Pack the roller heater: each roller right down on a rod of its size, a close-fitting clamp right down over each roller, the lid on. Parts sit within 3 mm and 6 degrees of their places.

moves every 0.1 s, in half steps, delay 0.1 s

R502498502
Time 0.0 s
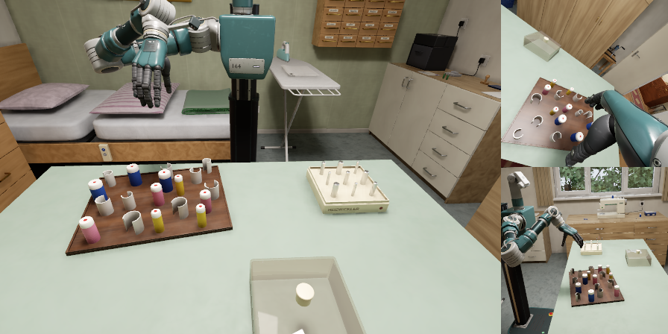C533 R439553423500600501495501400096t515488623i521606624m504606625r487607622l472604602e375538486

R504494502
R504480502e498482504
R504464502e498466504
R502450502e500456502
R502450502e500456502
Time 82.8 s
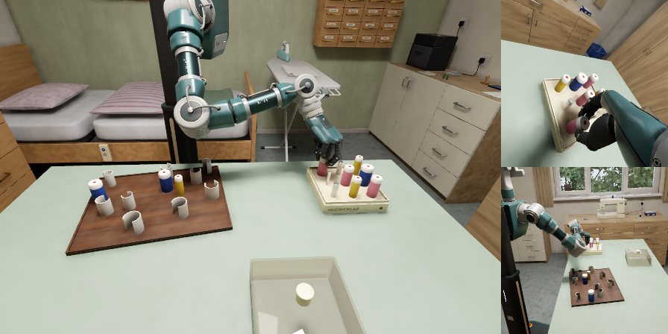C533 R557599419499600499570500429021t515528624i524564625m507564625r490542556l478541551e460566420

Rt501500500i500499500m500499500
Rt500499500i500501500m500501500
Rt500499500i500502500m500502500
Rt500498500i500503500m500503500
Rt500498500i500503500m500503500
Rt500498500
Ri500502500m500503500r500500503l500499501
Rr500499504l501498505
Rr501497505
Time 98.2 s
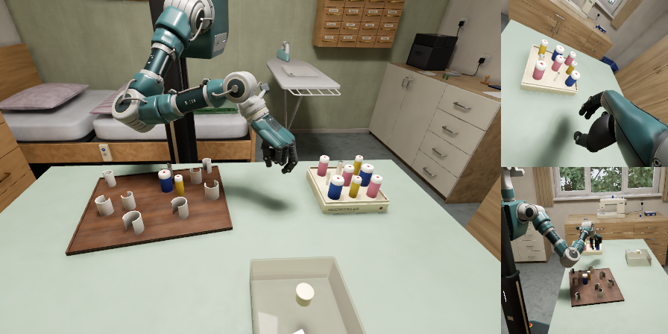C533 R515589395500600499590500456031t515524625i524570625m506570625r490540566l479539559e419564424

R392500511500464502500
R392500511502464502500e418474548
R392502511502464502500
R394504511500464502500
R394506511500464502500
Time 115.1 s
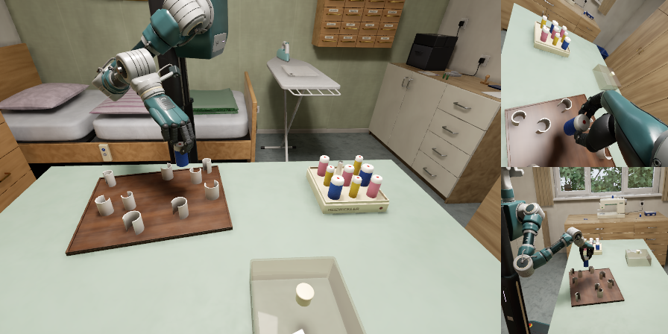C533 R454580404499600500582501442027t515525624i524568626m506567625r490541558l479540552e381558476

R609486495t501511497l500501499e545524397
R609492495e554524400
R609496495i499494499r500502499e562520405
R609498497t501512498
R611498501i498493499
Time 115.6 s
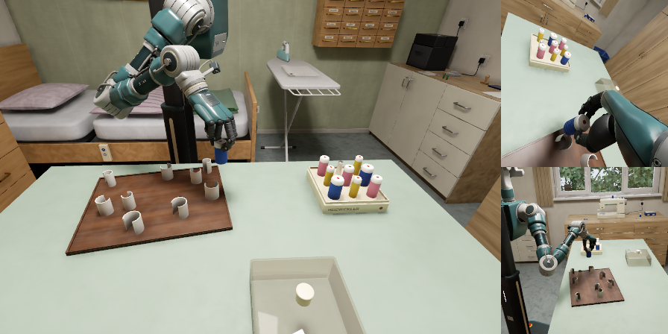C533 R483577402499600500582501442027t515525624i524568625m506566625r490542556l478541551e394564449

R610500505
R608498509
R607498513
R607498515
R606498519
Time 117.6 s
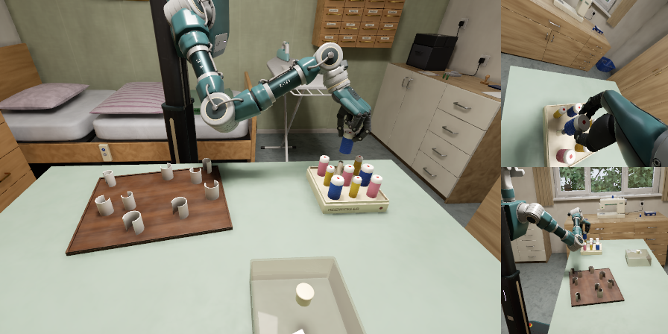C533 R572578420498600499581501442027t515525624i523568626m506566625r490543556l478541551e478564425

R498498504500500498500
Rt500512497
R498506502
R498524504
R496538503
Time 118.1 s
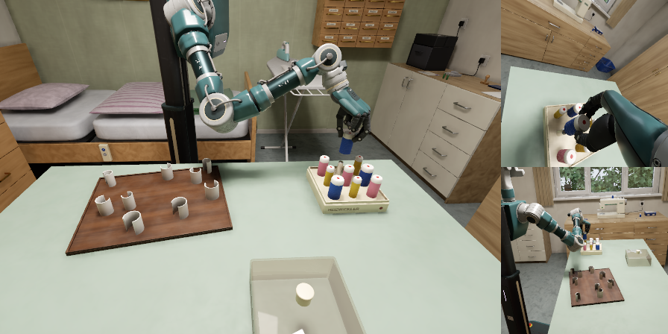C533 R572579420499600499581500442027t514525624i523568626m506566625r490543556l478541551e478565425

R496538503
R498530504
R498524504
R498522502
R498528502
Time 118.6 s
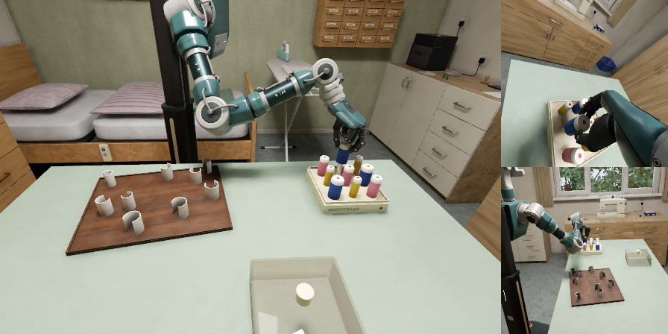C533 R571588420499600499581500442027t514525624i523568626m506566625r490543556l478541551e474567427

R498536502
R498538502
R498536502
R500528502
R500518502
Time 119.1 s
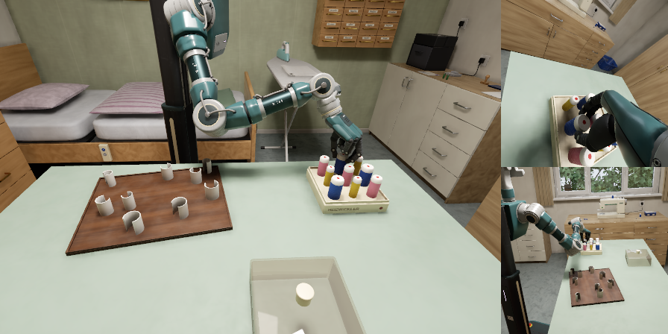C533 R571597420499600499582501442027t514525624i523568626m506566625r490543556l478541551e472570429

hold
hold
Rt501509498i499495498m500497499
Rt500504500i500498500m500499500
Rt500499500i500501500m500501500
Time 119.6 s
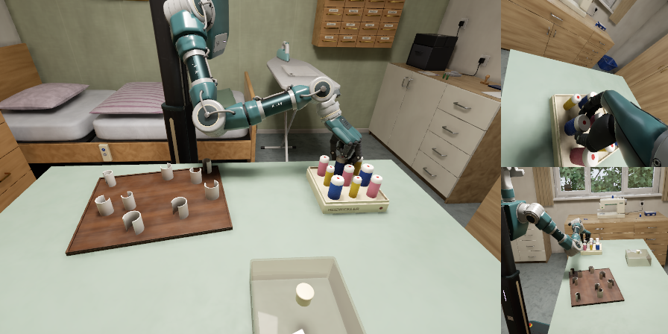C533 R571599420499600499581500442027t514524624i523568625m506566625r490543556l478541551e471570429

Rt500499500i500501500
Rt500499500i500502500m500502500
Rt500498500i500503500m500503500
Rt500496500i500504500m500504500
hold
Rt501499500i500502500m500502500r500498504l500500502
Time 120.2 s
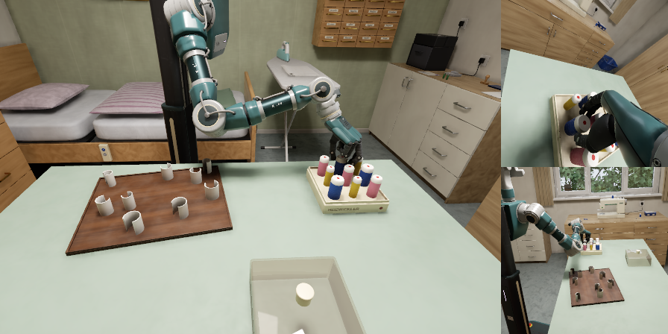C533 R571599420499600499582500442035t514521625i523571626m506570625r490543556l478541551e471570429

Rl500499503
R498496502t501501500m500501500r500498507l501498506
R494478501
R486458498t501499500i500501500m500503500r500500504l500500503
R455454487t500495500i500506500m500506500r500500502l500500502
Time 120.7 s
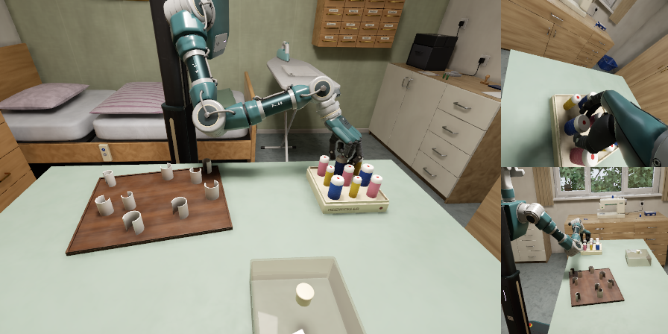C533 R571598420499600499582500442038t514520625i523573626m506572625r490541563l479539557e471570429

R425466475500498500500t500495500r500500502l500500502
R401480468
R395488465500498500500r500500501
R395494465500498502500
R395498465500498502500e387466472
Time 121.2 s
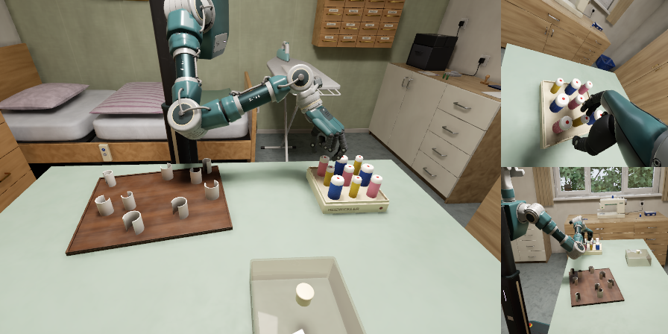C533 R552590413500600499582500443048t515515625i523579626m506578625r490541565l478540559e453568421

R395500465500498502500e384462480
R395500465500498500500
R395500467500498500500
R393498467500498502500
R393498465500498502500
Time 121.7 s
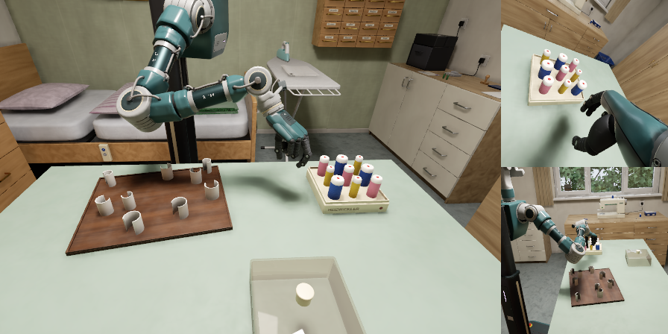C533 R525589403500600499583500445049t515515625i523579626m506578625r490541566l478540559e423559418

R395500465500498502500
R395502465500498502500
R395502465
R395504465500498500500
R395508465
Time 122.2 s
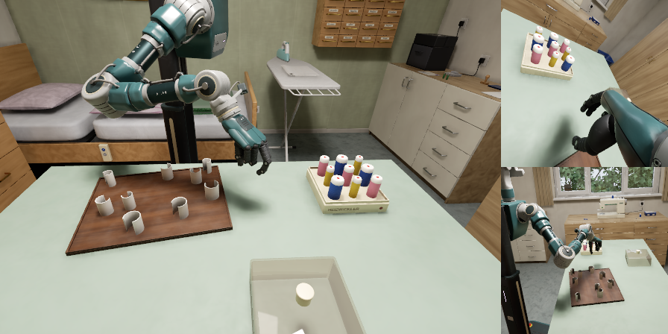C533 R497589393499600500584501446049t515515625i523579626m506578625r490541566l478540559e399554429

R395510465500498502500e446492562
R397512465500498502500e464510566
R399518468500498502500e484528569
R405526470500498500500e487520557
R419532474500498500500e487506539
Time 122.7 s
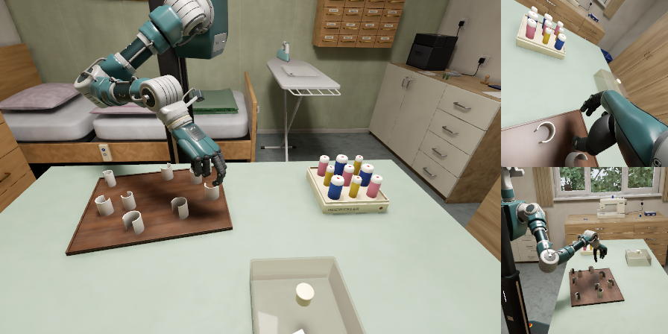C533 R470592384499600500585501448049t515515625i523579626m506578625r490541566l478540559e386554447

R432536478500498502500
R456540485500498502500
R477538491
R492524497
R500510502
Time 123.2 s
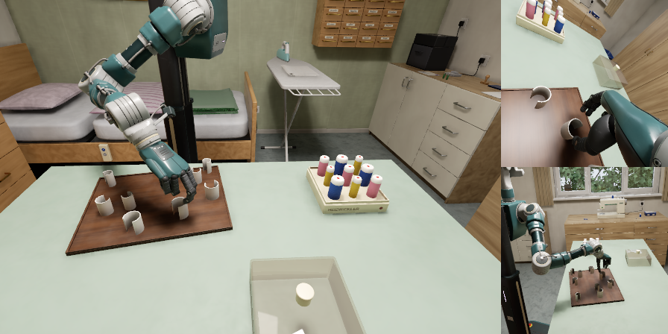C533 R454602378499600500586501449049t515515625i523579626m506578625r490541566l478540559e384555454

hold
hold
R502510500
R502522500
R502528500
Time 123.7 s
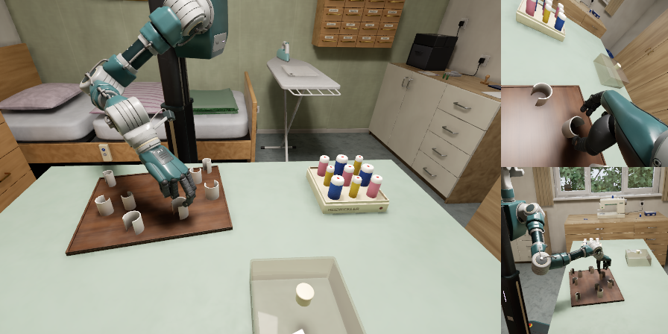C533 R454604378499600500586501449049t515515625i523579626m506578625r490541566l478540559e384556454

R504526502
R504520502
R502514502
hold
hold
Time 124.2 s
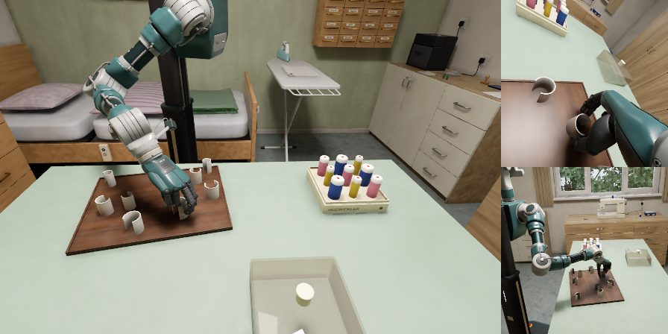C533 R454610378499600500586501449049t515515625i523579626m506578625r490541566l478540559e385558455

Rt500504500i500497500m500497500
Rt500506500i500491500m500492500
Ri500493500m500495500
Rt500505500i500494500m500495500
Rt500505500i500496500m500496500
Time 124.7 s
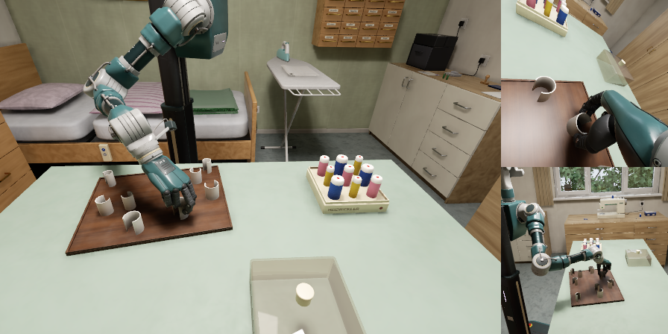C533 R454610378499600500586501449036t515520625i524572626m506572625r490541566l478540559e386558455

Rt501503499i500497499m500499499
Rt501508498i500495499m500498499r500500498l501500498
Rt501510498m500497499r500500497
R502496500i499495499l501500497
R504474500t501510498i499493498m500495499r500500497
R508448503r500500497l500500498
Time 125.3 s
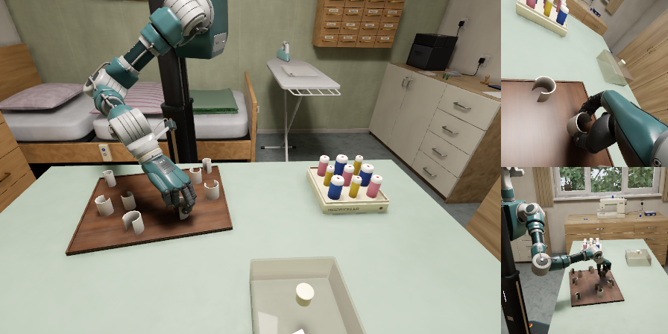C533 R454609378499600500586501449034t515522624i524571626m506571625r490541563l479540557e385558455

R521424507i499493499l500500498
R541414511t501511498r500500497l500500498
R567420514500502500500
R586434519r500501497l500501498
R602454522500502500500t501512498l500501498
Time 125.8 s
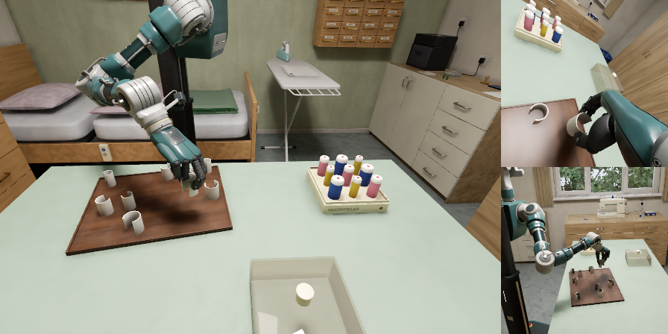C533 R464590380499600500586501449034t515522624i524570626m506570625r490540559l479540554e385554449

R608468523500502500500
R610480523500502500500r500501499l500501499
R612488524500502500500
R612496524
R614498524500502498500i499493498m500495499r499501499l500501499
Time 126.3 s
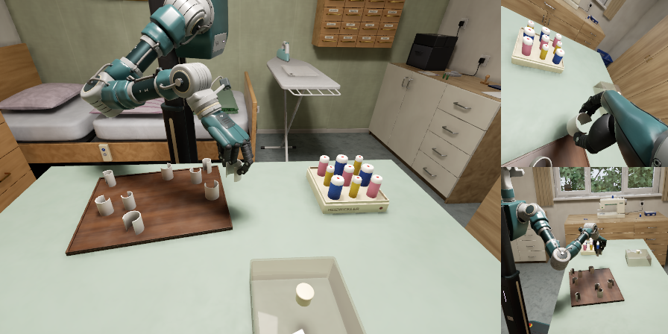C533 R493584386498600500585501447034t515522624i524571626m506570625r490542557l478541552e397555432

R612498526
R612498526498502498500
R612498526
R612498526500502500500
R611498528
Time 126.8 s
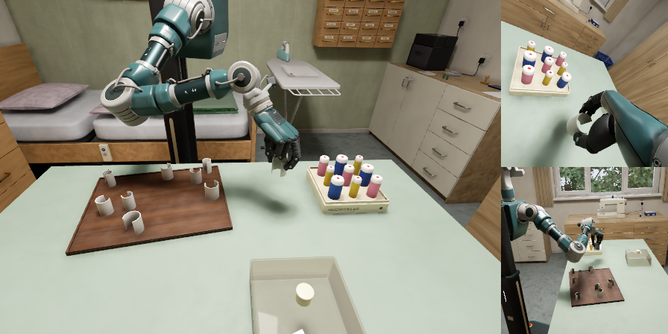C533 R522584392498600499584501446034t515522624i524570625m506570625r490543556l478542551e419554416

R611498528500502498500e609518485
R609500527e613528502
R611500530500502498500e615530514
R611498530500502498500
R611496530
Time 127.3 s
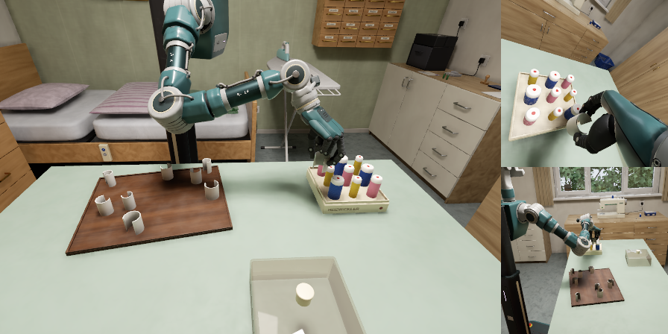C533 R551585399498600499582501443034t515522624i524570625m506570625r490543556l478542551e449558412

R608498527
R606498527498502498500
R594498524
R582498522
R562500518
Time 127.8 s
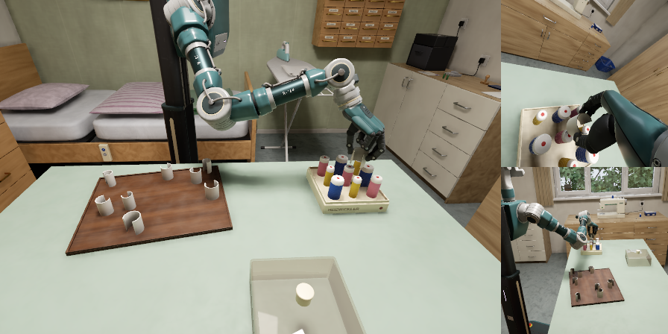C533 R578584404498600499582500442034t515522624i524570625m506570625r490543556l478542551e477560420

R547500514
R525498509
hold
hold
hold
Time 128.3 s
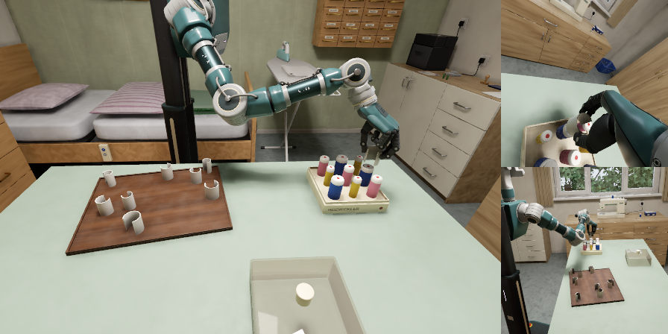C533 R587584407499600499582500442034t515522624i524570625m506570625r490543556l478542551e487558425

hold
hold
R496500502500502500500
R494500503t500512498m500495498
hold
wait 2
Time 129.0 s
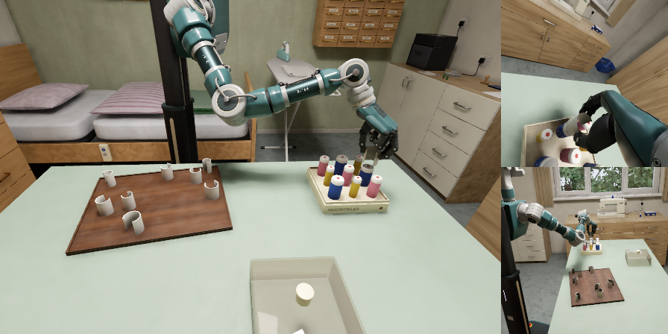C533 R586585407499600499581500442034t515521624i524570625m506570625r490543556l478542551e486558425

R500506504
R500516504
R498522504
R498520502
R500524502
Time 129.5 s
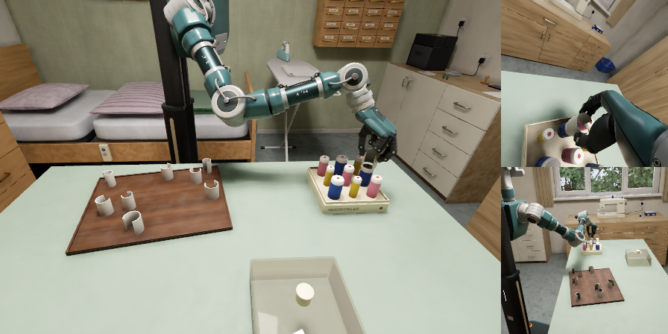C533 R586588407499600499581500442034t514521624i524570625m506570625r490543556l478542551e486559425

R500532504
R500542504
R500546502
R498540502
R498534502
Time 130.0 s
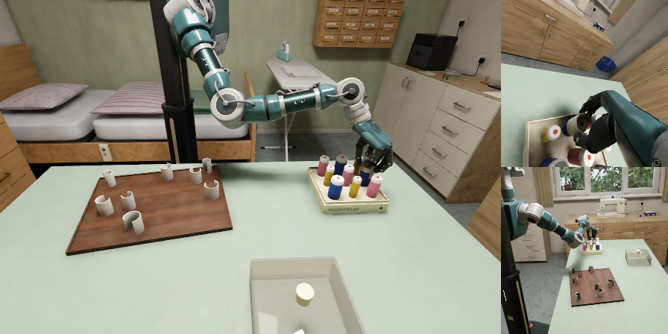C533 R586597407499600499581500442034t514521624i524570625m506570625r490543556l478542551e485562427

R498528502
R500520504
R500510502
hold
hold
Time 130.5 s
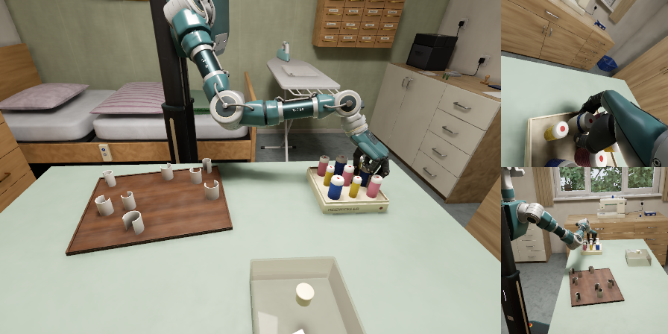C533 R586604407499600499581500442034t514521624i524570625m506570625r490543556l478542551e484564429

Rt501509498i500495499m500497499
Rt500503500i500498500m500499500
Rt500499500i500501500m500501500
Rt500499500i500502500m500501500
Rt500499500i500502500m500502500
R498498504t500498500i500503500m500503500
Rt500497500m500503500
Rt500498500i500502500r500500501l500499501
Ri500502500m500502500r500500503l501498503
Rt501501500r500499503l501498506
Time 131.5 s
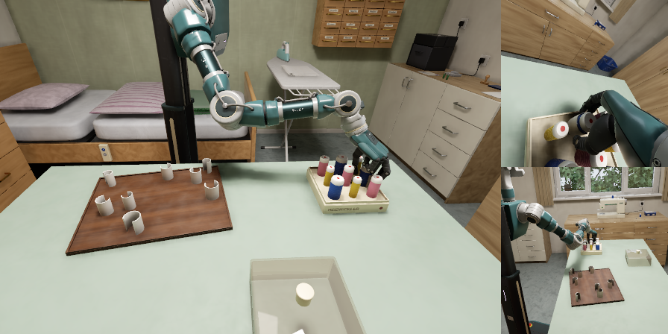C533 R586604407499600499581500442042t514517625i524574625m506574625r490542556l478542551e484564429

R498494502r500498506l500499503
R498472502r500499504l501498503
R494448501r500500504l501499503
R468436498r500500502l501499504
R434440492r500500502l500500502
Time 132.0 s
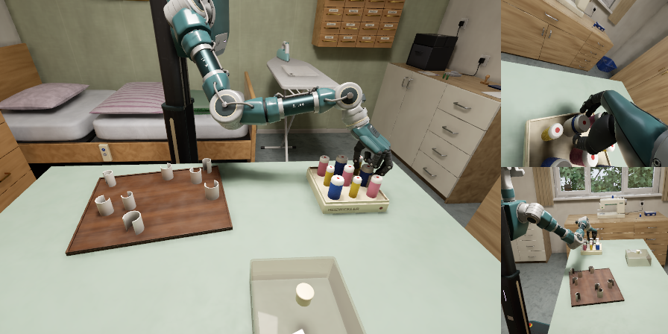C533 R585597407499600499581500442043t515518625i524576625m506575625r490541563l479539558e484563427

R407460489r500500502l500500501
R391480487502502500500e404500458
R385494486r500499501
R385498484500502502500
R385500486500502502500
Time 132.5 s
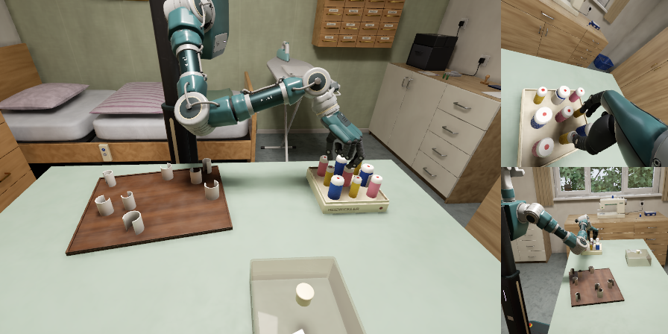C533 R560590403500600499581500441043t515518625i524576625m506575625r490540566l478539559e463563418

R385502486
R383502486
R385500486502502502500
R385498486
R385500486500502502500
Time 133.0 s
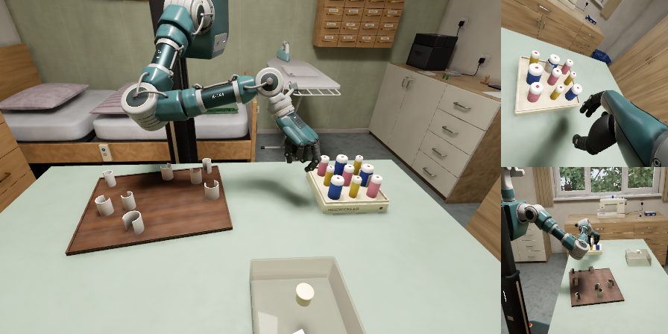C533 R530590399499600499580500440043t515518625i524576625m506575625r490540566l478539559e432556413

R385500486500502500500
R385500486
R385500484500502502500
R385500484
R387500486500502502500
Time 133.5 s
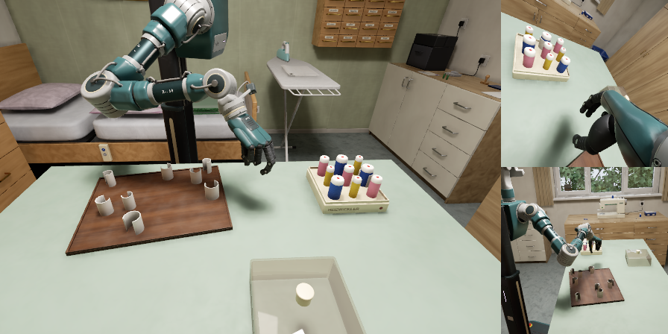C533 R501589394500600500579500439043t515518625i524576625m506575625r490540566l478539559e403552424

R387500486e425494586
R387500486500502502500e446518600
R387500486e461528604
R389502488500502502500e478532600
R389502486e491532590
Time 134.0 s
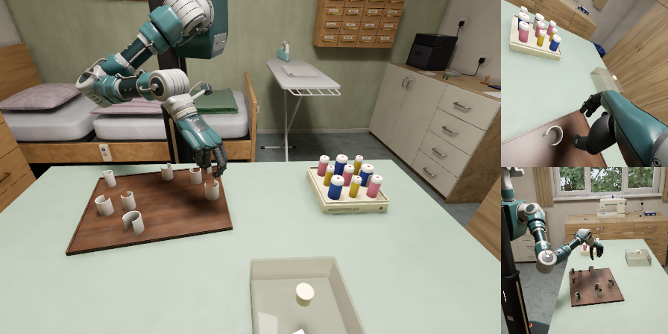C533 R471589390499600499578500438043t515518625i524576625m506575625r490540566l478539559e386554448

R389504486e491518575
R389504486500502500500e494512564
R389504486e496506552
R391506487e505514541
R391510487e501506528
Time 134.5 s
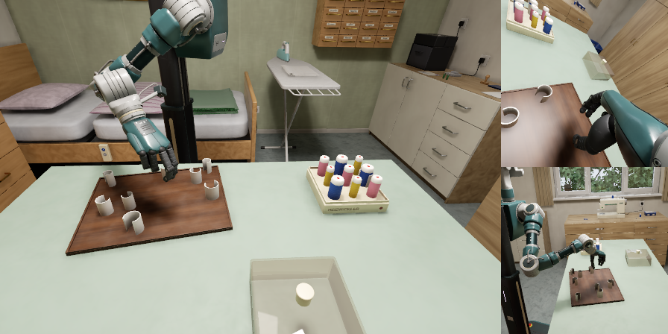C533 R441590385500600499577500437043t515518625i524576625m506575625r490540566l478539559e383559468

R393514487502502502500e492494519
R393518485
R397522485500502502500
R411530489
R429536491
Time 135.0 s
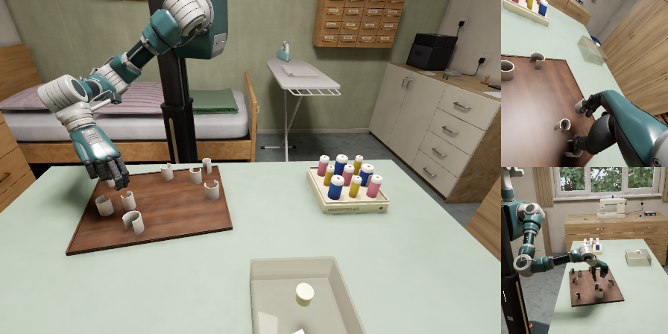C533 R412594381499600500577501436043t515518625i524576625m506575625r490540566l478539559e381557474

R454538494
R476536497
R494524501500502500500
hold
hold
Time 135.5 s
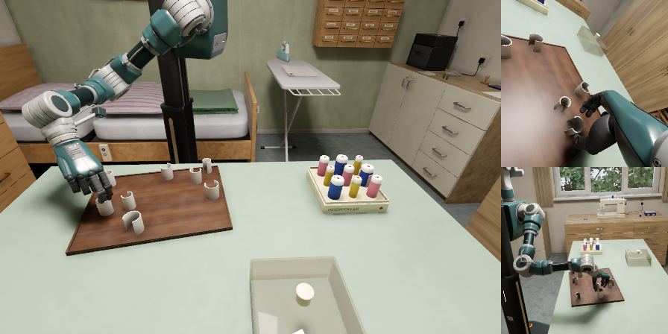C533 R403603380499600500576501435043t515518625i524576625m506575625r490540566l478539559e381558475

hold
hold
hold
R506498499
hold
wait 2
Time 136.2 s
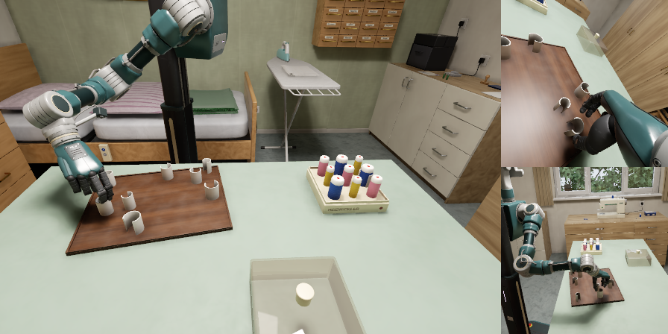C533 R404603379499600500576501435043t515518625i524576625m506575625r490540566l478539559e381558475

R502510500
R502522500
R502530500
R502528500
R504520500
R504512502
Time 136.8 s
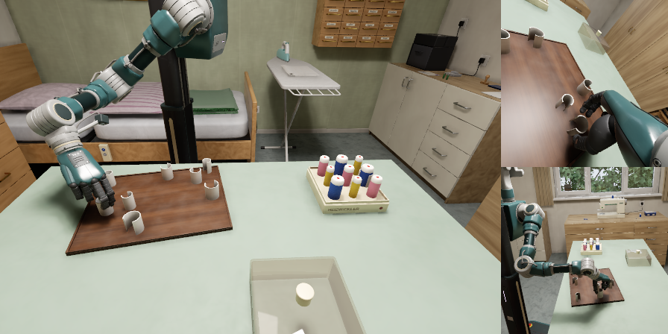C533 R404608379499600500576501435043t515518625i524576625m506575625r490540566l478539559e383560475

R502506502
hold
hold
Rt500503500i500497500m500498500
Rt500509500i500492500m500492500
Rt500503500i500499500m501500500
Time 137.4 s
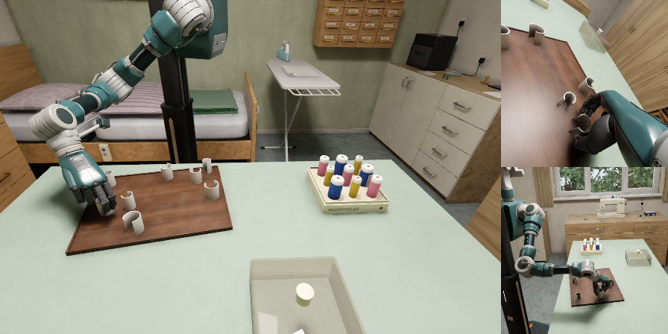C533 R404610379499600500576501435042t515518625i524575625m506575625r490540566l478539559e384561475

Rt500507499i499497500m500498500r500500499l501500499
Rt500503500i500496500m500497500r500500501l501500500
Rt500504500r500500501l500500501
Rt500498500i500501500m500496500
Rt500503499i500498499m501500500
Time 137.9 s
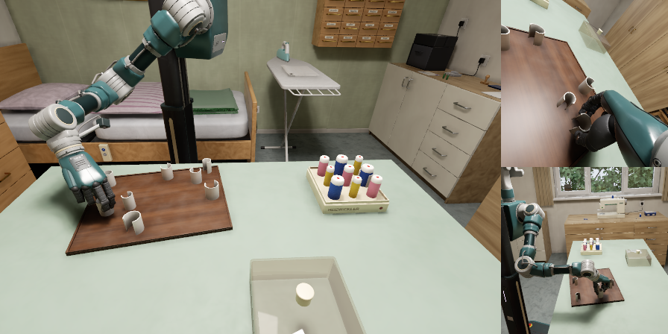C533 R404610379499600500576501435030t515525625i524569626m506569625r490540566l479539559e384561475

Rt501508498i499496499m500499499r500500498l501501499
Rt501510498i499495499m500498499r500500497l501500497
R504494502r500500497l501500497
R504472502m500497499r500500497l501500497
R508448501i500495499r500500497
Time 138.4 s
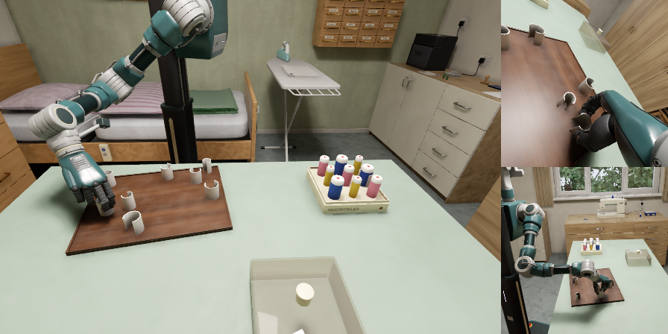C533 R404610379499600500576501435028t515526624i524569625m506569625r490540564l479539557e383560475

R522424501r500500497l501500498
R544414503r500500497l500500498
R568420506m500496499l500500498
R588436509t501510498i499494499r500501497l500500498e513512477
R604454509500498500500t501511498i499493499l500501498e532536470
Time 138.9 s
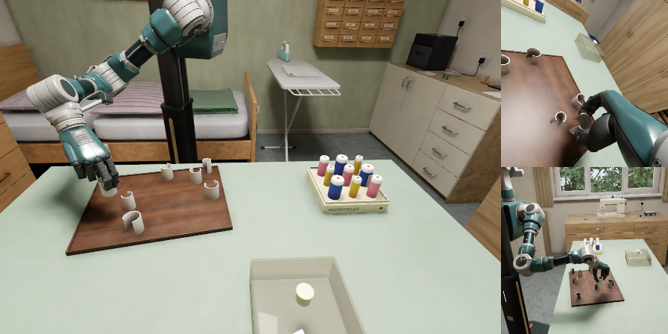C533 R412592380499600500576501435028t515526624i524569625m507569625r490540560l479539554e379555473

R610468507r500501498e532534466
R612480508500500500500m499496499r500501498l500501499
R614488508l500501499
R616496508
R616498508r499502499l500501499
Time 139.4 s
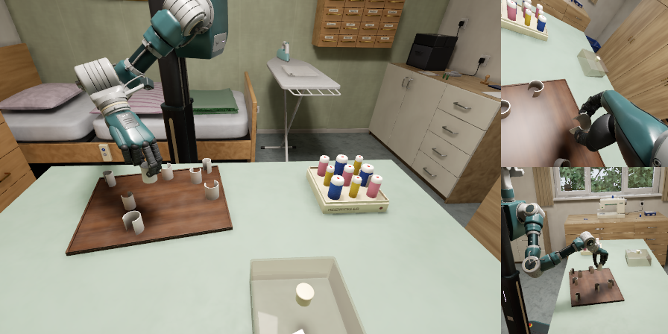C533 R440584382499600500576501435028t515526624i524569626m506569625r490541557l478541552e387562465

R616498508
R616498508
R616500508
R616500508
R614498508e564518439
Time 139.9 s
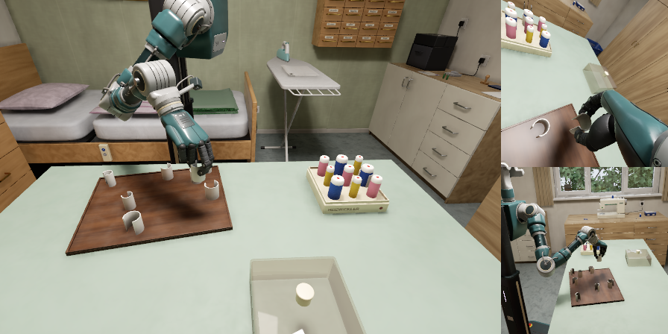C533 R470584384498600500576501435028t515526624i524569626m506569625r490543556l478542551e397567451

R614498510
R616498510
R614500510
R614498508
R614498510
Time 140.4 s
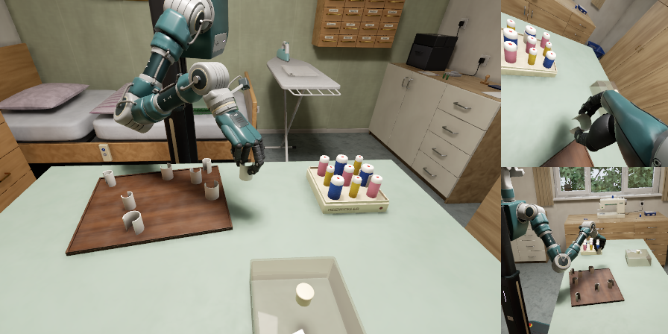C533 R500584386498600500576501435028t515526624i524569626m506569625r490543556l478542551e415570435

R614498510
R614498510
R614498510
R613498512
R611498512
